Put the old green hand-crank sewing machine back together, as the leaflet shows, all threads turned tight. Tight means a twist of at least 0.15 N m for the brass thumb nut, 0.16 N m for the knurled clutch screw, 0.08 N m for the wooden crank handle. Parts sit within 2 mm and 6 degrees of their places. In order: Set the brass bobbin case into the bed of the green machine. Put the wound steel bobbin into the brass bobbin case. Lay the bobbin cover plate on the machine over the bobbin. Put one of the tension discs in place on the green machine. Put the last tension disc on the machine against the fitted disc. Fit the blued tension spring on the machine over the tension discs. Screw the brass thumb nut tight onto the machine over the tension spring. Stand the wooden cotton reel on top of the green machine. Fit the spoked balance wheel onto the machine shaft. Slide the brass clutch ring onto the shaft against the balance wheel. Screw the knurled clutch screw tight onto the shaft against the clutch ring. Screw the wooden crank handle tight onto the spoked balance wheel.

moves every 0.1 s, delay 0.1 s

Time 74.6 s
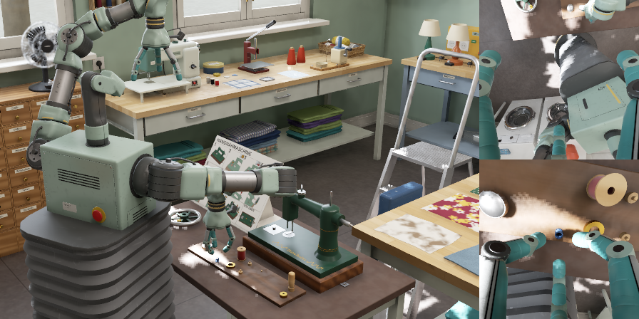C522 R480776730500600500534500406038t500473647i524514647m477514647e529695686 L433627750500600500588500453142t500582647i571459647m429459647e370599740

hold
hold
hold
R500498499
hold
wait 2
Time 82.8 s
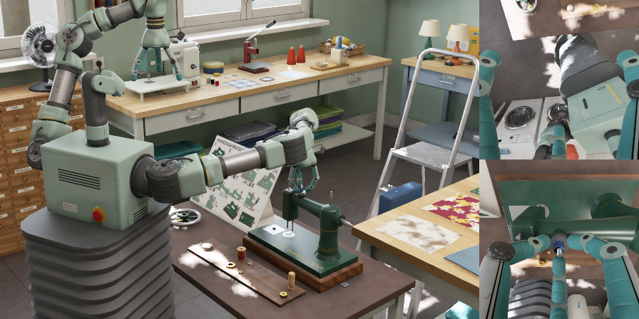C522 R553725745500600501514501401025t500479646i518510647m482510646e534664676 L433627750500600500588500453142t500582647i571459647m429459647e370599740

R498476499
R498480499
hold
hold
hold
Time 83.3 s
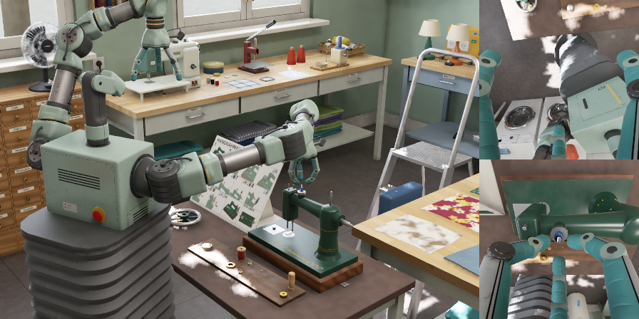C522 R553718745500600501514501401025t500479646i518510647m482510646e533660676 L433627749500600500588500453142t500582647i571459647m429459647e370599740

hold
Rt500497501i503502501m497502501
Rt500482505i515509505m485509505
Rt500465505i534520505m466520505
Rt500448500i546527500m457525501
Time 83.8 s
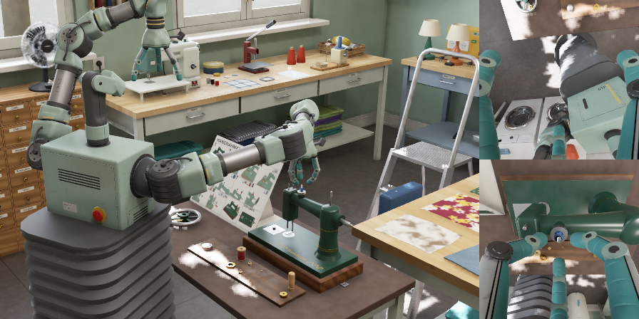C522 R553718745500600501514501401043t500469650i525514650m474515649e533660676 L433627749500600500588500453142t500582647i571459647m429459647e370599740

Rt500456496i540523496m460523496
Ri525514494
Rt500489497m488507496
hold
Ri501501499
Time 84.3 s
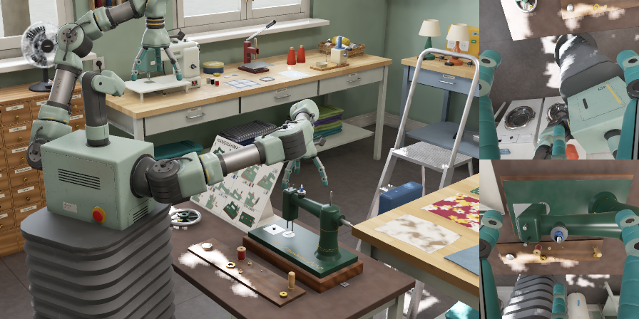C522 R553718745500600501514501401142t500419647i571540647m430540647e533660676 L433627750500600500588500453142t500582647i571459647m429459647e370599740

hold
R496498493500497500500t500512500i493496500m507496500
R492497482500491500500i489494500m510494500
R486501467500483500500t500511500m509495500
R481508455500474500500t500507499i491495499m509495499
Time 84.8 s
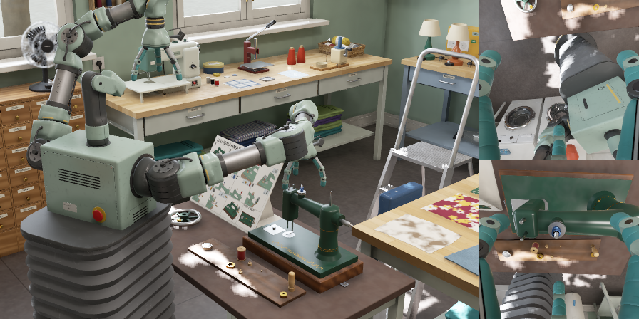C522 R551718741500600501520501402128t500429647i563536647m437536647e534660673 L433627750500600500588500453142t500582647i571459647m429459647e370599740

R478518447499466500500t500506499i490495499m509495499
R476527445499461500500i490494500m509495500
R476533445499459500500t500505500i489494500m510494500
R475536446500459500500t500507500i489493500m511494500
R477537447500458500500t500508500i489494500m510494500
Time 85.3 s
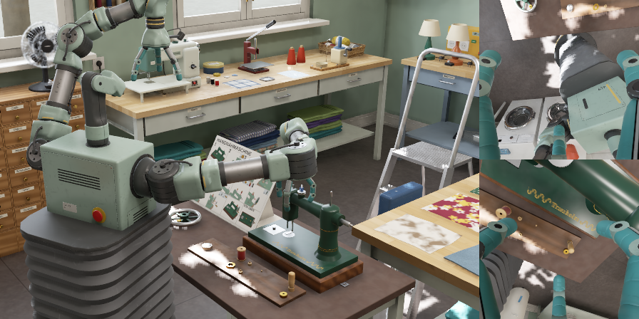C522 R542728719501600500567500426101t500437646i548528646m450529647e538664651 L433627749500600500588500453142t500582647i571459647m429459647e370599740

R480540448499457500500t500508500i489494497m510494499
R485543450499455501500t500508500i489494493m510494495
R490548452499454501500t500508500i489494489m510494491
R493550454500453501500t500509500i489493489m512493487
R495551456500453500500t500512495i490494492m510494490
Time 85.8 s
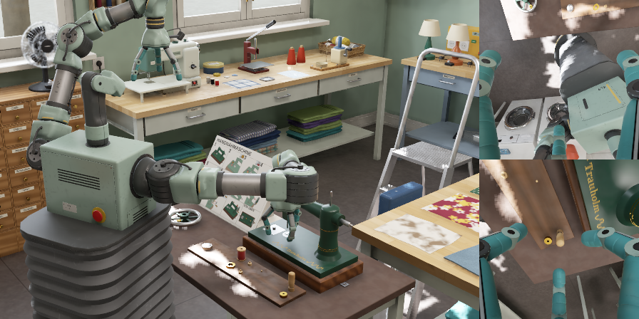C522 R535748697500600500599500484067t500450646i531518638m467519640e538674630 L433627749500600500588500453142t500582647i571459647m429459647e370599740

R496551457500453500500t500512492i492495496m510494494
R496549459500454500500t500511489i497498499m503498498
R496543463500460500500t500513490i497498500m504498500
R497534470500468500500
R497522479500478499500t500508497
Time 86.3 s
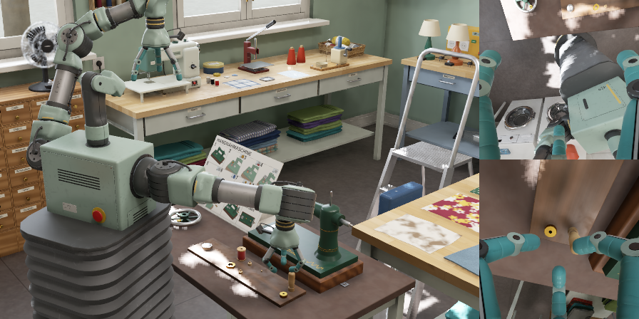C522 R534770679500600500587500549039t500469634i522513633m477513633e534681616 L433627749500600500588500453142t500582647i571459647m429459647e370599740

R498511489500488499500t500501501i499499499m501499499
Rt500496503i496498498m504497498
Rt500499500i500501500m501500500
Rt500504499i501501501
R499498500t500505498m499501501
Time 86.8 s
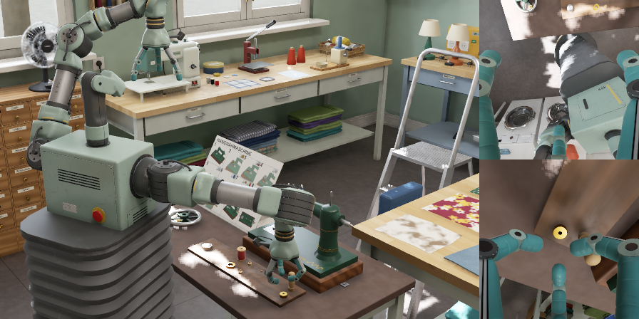C522 R533774676501600500579500562034t500471634i520512632m480511632e533682613 L433627750500600500588500453142t500582647i571459647m429459647e370599740

hold
hold
R500498500
hold
hold
hold
